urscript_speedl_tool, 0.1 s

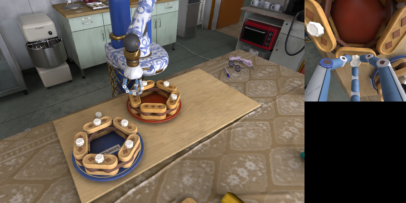R -91 578 817, -1 100 0, -21 0 -98, 26, tips 0 -21 147, 18 11 146, -19 11 147. Base. Camera 706, 0 62 78, 100 1 0

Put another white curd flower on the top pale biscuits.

speedl(in_tool([0.000, 0.000, 0.000, 0.00, 0.00, 0.00]), a=5)
rq_move(235)
set_thumb([0.000, 0.000, 0.000])
set_index([0.000, 0.000, 0.000])
set_middle([0.000, 0.000, 0.000])
set_base([0.000, 0.000, 0.00])
